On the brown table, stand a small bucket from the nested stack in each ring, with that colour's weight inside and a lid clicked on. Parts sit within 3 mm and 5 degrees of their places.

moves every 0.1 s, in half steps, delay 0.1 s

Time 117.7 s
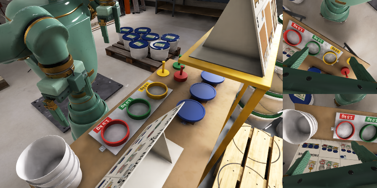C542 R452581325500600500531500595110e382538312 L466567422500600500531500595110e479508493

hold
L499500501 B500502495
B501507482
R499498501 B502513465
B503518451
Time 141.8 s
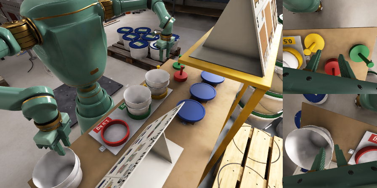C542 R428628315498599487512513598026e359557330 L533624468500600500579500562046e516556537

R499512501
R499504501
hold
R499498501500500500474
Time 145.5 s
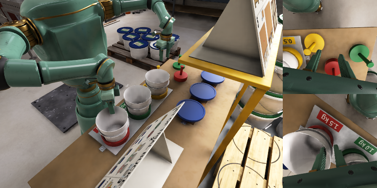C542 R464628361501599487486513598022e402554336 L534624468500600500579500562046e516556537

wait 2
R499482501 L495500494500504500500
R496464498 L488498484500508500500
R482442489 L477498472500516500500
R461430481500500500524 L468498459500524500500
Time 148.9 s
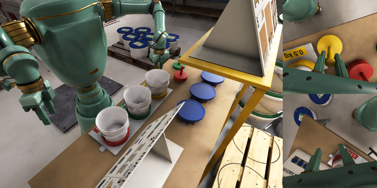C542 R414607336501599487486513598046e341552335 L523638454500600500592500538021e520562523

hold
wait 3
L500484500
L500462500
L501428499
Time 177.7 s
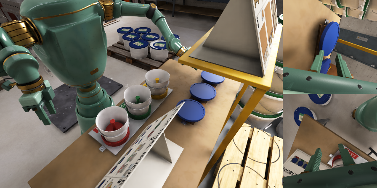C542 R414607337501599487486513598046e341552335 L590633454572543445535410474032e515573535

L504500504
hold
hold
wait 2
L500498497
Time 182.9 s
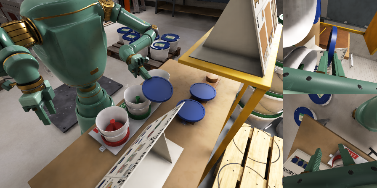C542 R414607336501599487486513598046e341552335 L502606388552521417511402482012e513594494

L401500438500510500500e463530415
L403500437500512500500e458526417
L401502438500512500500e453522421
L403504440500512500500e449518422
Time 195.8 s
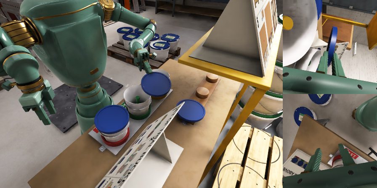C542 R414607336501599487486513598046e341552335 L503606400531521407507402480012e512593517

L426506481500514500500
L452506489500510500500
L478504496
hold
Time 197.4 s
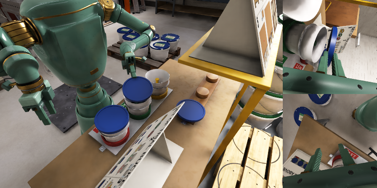C542 R414607336501599487486513598046e341552335 L489610396522520404505402481012e509600513

L497524503
L497518506
L498510507500500500510
L498504504500500500504
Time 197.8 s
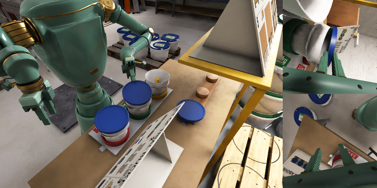C542 R414607336501599487486513598046e341552335 L488614397522518404505402482012e508602515

hold
hold
hold
hold
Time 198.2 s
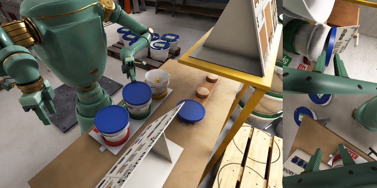C542 R414607336501599487486513598046e341552335 L488615397522519404505402482016e507602515

hold
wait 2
L500498506
L498496510e504494507
L498502510e503496506
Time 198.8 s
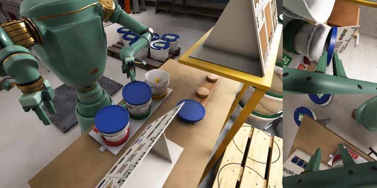C542 R414607336501599487486513598046e341552335 L488615398522519404505402482016e508601515

L498510504e497504503
L499518501e494508503
L499520501500500500508e494508503
L499518501
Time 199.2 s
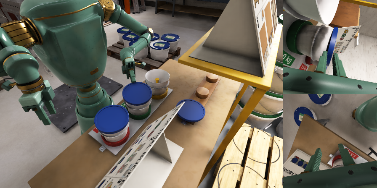C542 R414607336501599487486513598046e341552335 L488618398522519404505402482024e507603516

L499516501
hold
hold
hold
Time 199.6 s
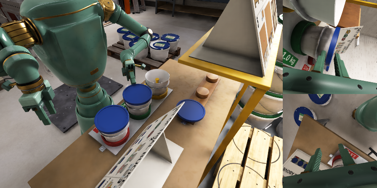C542 R414607336501599487486513598046e341552335 L488620398522519404505402482024e506604516

L498496513
L496488522500500500476
L498460510503500500500
L504438483507500502500
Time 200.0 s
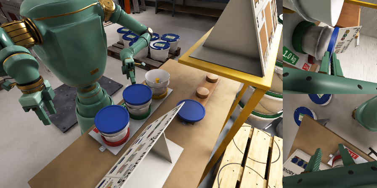C542 R414607337501599487486513598046e341552335 L488616401522520404505402481000e507602518

L513460443514500504500
L519496416522500504500e528468402
L519512416522500504500e519468405
L515516433518500502500e511474426
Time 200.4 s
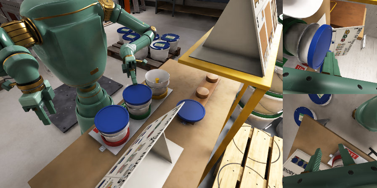C542 R414607336501599487486513598046e341552335 L491612386521532408508405469000e513595501

L509524462511500501500
L505530485
L500530497
L499528501501500501500
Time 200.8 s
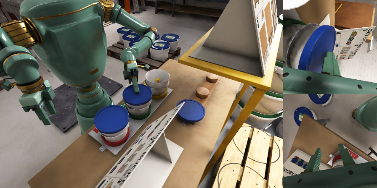C542 R414607337501599487486513598046e342552335 L492616381521536409508407465000e512595495

L499530501
hold
hold
hold
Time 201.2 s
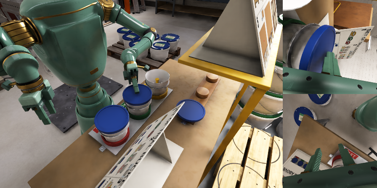C542 R413607337501599487486513598046e342552335 L492617381521534409508406467000e512596496

L500498500504500502500
L506470500501500501500
L531446507500502500500
L557444516503504500532
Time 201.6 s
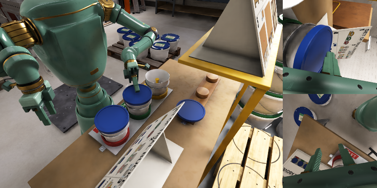C542 R414607336501599487486513598046e341552335 L495611381521535408508406466000e514592497

L584466521503506500500
L601490522504508502500
L606502525504510502500
L606502525504510502500
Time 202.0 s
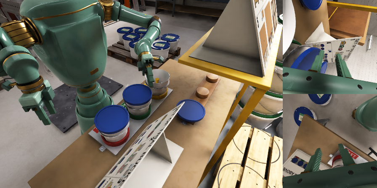C542 R414607336501599487486513598046e341552335 L515607386515537408506407463032e520579507

L605504527506508500500
L603506525506508500500
L605510524503508500500
L606514525503508500500
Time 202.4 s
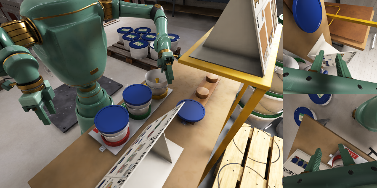C542 R414607336501599487486513598046e341552335 L537609391509540409504408460032e523562508

L595532525504508499500
L580554520506506500500
L549582512504504502500
L522594507
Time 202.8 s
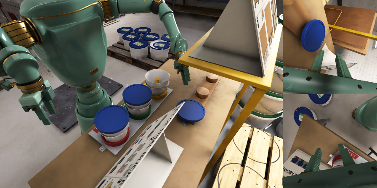C542 R414607336501599487486513598046e341552335 L555620395505542409502409458032e523557498

L507580505
L500552503
L497526503500500500500
hold
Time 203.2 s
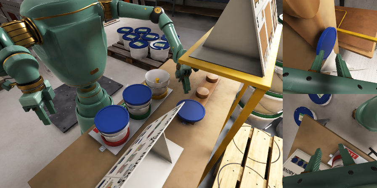C542 R414607336501599487486513598046e341552335 L556632395505542409503409458032e522567495

hold
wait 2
L500500500
L499508499
L497522494
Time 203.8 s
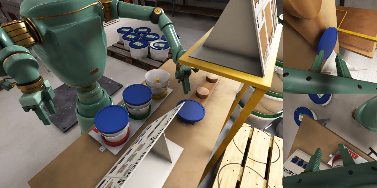C542 R414607336501599487486513598046e341552335 L556633395505542409503409458032e522568494

L498536489
L497546484
L497542479
L500526476
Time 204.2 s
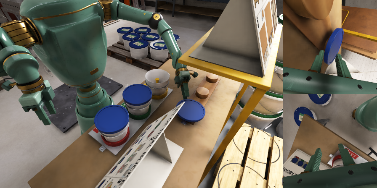C542 R414607336501599487486513598046e341552335 L555642392504542409503409458032e519575488

L500512482
L499504493
hold
hold
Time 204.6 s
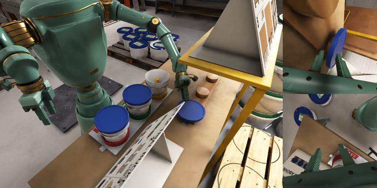C542 R414607336501599487486513598046e341552335 L555644389505542409503409458032e518577485

L500498500500500500468
hold
hold
hold
hold
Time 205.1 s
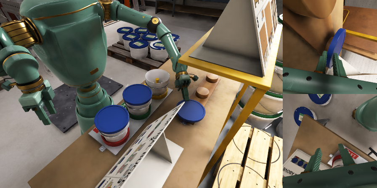C542 R414607337501599487486513598046e341552335 L555643389505541409503409459017e518577485

hold
L500490500496500498500
L500472500489500499500
L499444501480500499500
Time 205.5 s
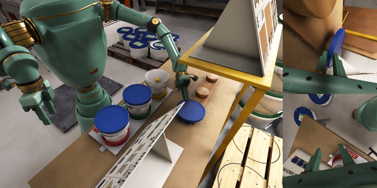C542 R414607336501599487486513598046e341552335 L556641389505538408502408462015e518578487

L496420504473502497500
L492402512477504499500
L486392521486508499500
L476396533493512498500
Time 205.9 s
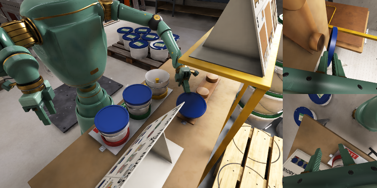C542 R414607336501599487486513598046e341552335 L554623390503523403501403477012e521572499

L465410548497518500500
L450438567499526501500e505434560
L438466583500532503500
L431488594501536501500
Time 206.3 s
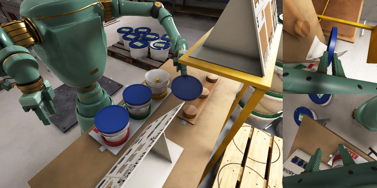C542 R414607336501599487486513598046e341552335 L546607402490521403497402479012e522559513

L430500595500538500500e488490567
L431504594499538501500e484506569
L434506589500534503500e484512560
L450506570501526501500e486510545
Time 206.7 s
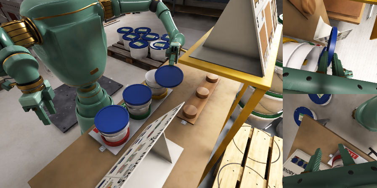C542 R414607337501599487486513598046e341552335 L531607422466521408492402481012e519559528

L466506546500518500500
L483504523500510500500
hold
hold
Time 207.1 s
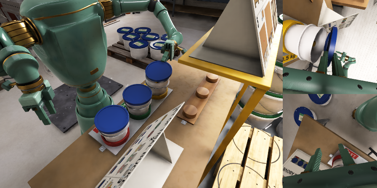C542 R414607336501599487486513598046e341552335 L525608430456521413490402481012e518559531

hold
L496512501497500503500
L491524502496500504500
L493528501496500504500
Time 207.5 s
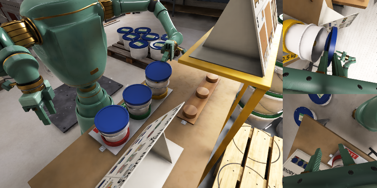C542 R414607336501599487486513598046e341552335 L525610430456520413491402482012e518561531

L497526503
L500518506
L501510507500500500510
L501504504500500500504
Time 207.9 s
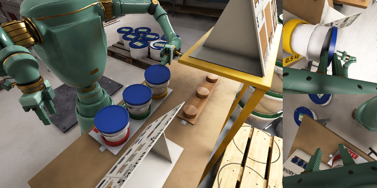C542 R414607336501599487486513598046e341552335 L525614431455517412493402484017e518564530

hold
hold
hold
L501496504
L503496506
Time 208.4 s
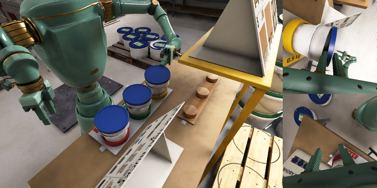C542 R414607336501599487486513598046e341552335 L525615431455518412493402484016e518564530

L503502506
L500510503
L499518501
L499520501500500500508
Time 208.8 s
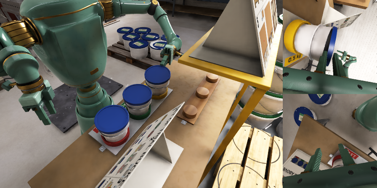C542 R414607336501599487486513598046e341552335 L525616432455518412493402484016e518565530

L499518501
L500516500
L500508500
hold
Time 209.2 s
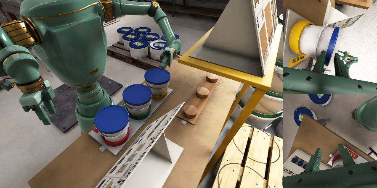C542 R414607336501599487486513598046e341552335 L525620432455518412493402484024e518567529

hold
hold
hold
L505496512
L510486520501500499476
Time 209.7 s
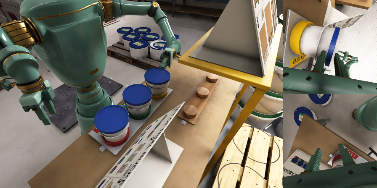C542 R414607336501599487486513598046e341552335 L526620433455518412493402484024e518567529

L504460510
L491438484506500497500
L474460450515500492500e509458483
L461494424520500490500
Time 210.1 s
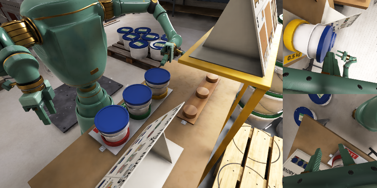C542 R414607337501599487486513598046e341552335 L524611430456524413490403478000e518560531

L462514422519500488500
L469518439518500490500
L479524465510500493500
L489528485
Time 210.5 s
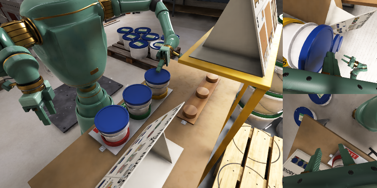C542 R414607336501599487486513598046e342552335 L517615416458537417483407467000e521557521

L497530497501500499500
L500528500
L501530501
hold
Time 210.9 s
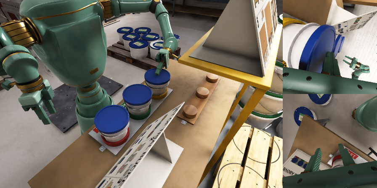C542 R413607337502599487486513598046e342552335 L517617416458535417483406469000e521559520

hold
L500528500
L500524500
L500500500504500499500
L500472503501500499500
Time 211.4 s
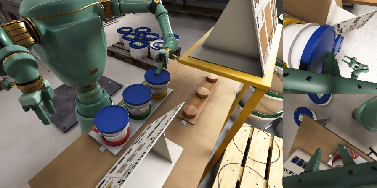C542 R413607337501599487486513598046e341552335 L517617416458535417484406469000e521559520

L501438513
L498418531500500500540
L500428554500500500540e478468565
L502444568500500500540e472490576
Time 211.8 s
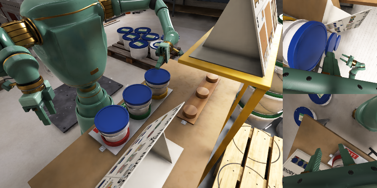C542 R414607336501599487486513598046e341552335 L517604420458535416484406469015e518552530

L504462558500502500515e474502564
L502478538
L500488518
hold
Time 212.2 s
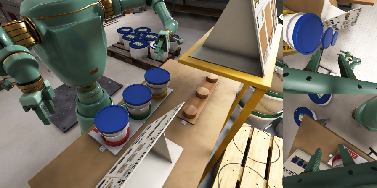C542 R414607337501599487486513598046e341552335 L518597431458535417483406469046e514552539

L499500501
hold
hold
hold
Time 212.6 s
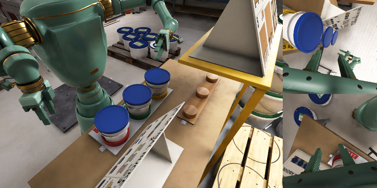C542 R414607336501599487486513598046e341552335 L517597431457535417483406469046e514552539

hold
hold
hold
hold
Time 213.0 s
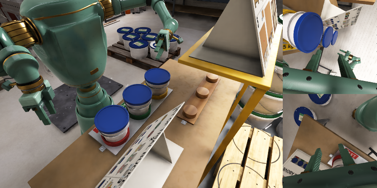C542 R414607336501599487486513598046e341552335 L517597431457535417483406469046e514552539

done
